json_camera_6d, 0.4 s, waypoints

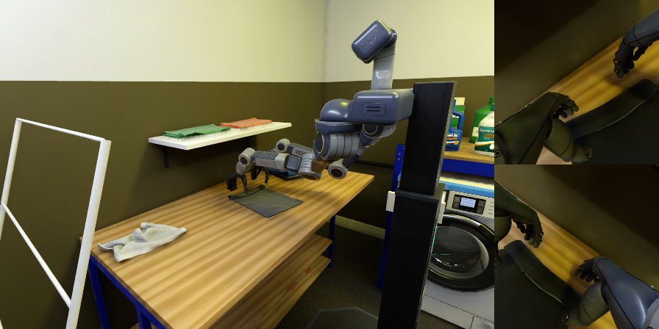R 71 83 1469, -9 98 18, -81 -18 55, 70, tips 15 4 124, 21 89 126, 4 90 125, -13 90 121, -28 92 108. L -36 131 1368, 14 92 36, 68 18 -71, 70, tips 15 -4 124, 21 -89 125, 4 -89 126, -13 -89 122, -28 -92 108. Base. Camera 1354, -3 -96 -28
{"right": {"position": [0.071, 0.083, 1.469], "rotation": [-0.573, 0.101, -0.813, -0.815, -0.177, 0.552], "gripper": 0.070, "thumb": [0.015, 0.004, 0.124], "index": [0.021, 0.089, 0.126], "middle": [0.004, 0.090, 0.125], "ring": [-0.013, 0.090, 0.121], "little": [-0.028, 0.092, 0.108]}, "left": {"position": [-0.036, 0.131, 1.368], "rotation": [0.716, -0.342, 0.608, 0.685, 0.176, -0.707], "gripper": 0.070, "thumb": [0.015, -0.004, 0.124], "index": [0.021, -0.089, 0.125], "middle": [0.004, -0.089, 0.126], "ring": [-0.013, -0.089, 0.122], "little": [-0.028, -0.092, 0.108]}, "base": [0.000, 0.000, 0.000]}

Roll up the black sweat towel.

{"right": {"position": [0.071, 0.084, 1.469], "rotation": [-0.573, 0.101, -0.813, -0.815, -0.177, 0.552], "gripper": 0.070, "thumb": [0.015, 0.005, 0.124], "index": [0.021, 0.089, 0.125], "middle": [0.004, 0.089, 0.125], "ring": [-0.013, 0.090, 0.121], "little": [-0.028, 0.092, 0.108]}, "left": {"position": [-0.036, 0.131, 1.368], "rotation": [0.716, -0.342, 0.609, 0.685, 0.176, -0.707], "gripper": 0.069, "thumb": [0.015, -0.005, 0.124], "index": [0.021, -0.089, 0.125], "middle": [0.004, -0.089, 0.125], "ring": [-0.013, -0.089, 0.122], "little": [-0.027, -0.091, 0.108]}, "base": [0.000, 0.000, 0.000]}
